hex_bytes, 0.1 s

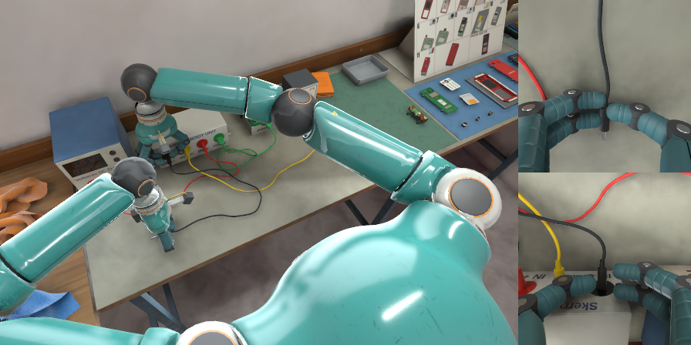R -231 613 476, -3 100 0, -87 -3 -49, 16, tips 0 -17 130, 12 16 131, -12 16 131. L -210 671 299, 1 100 0, 37 0 -93, 2, tips 0 10 128, 12 -7 129, -12 -10 130. Base. Camera 1531, 0 82 58, 100 0 0

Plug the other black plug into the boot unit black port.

83C84D73B7A971E74EE038008008008008008008008008007F77F97957F880092FFFF800800800800800800800800800800800800
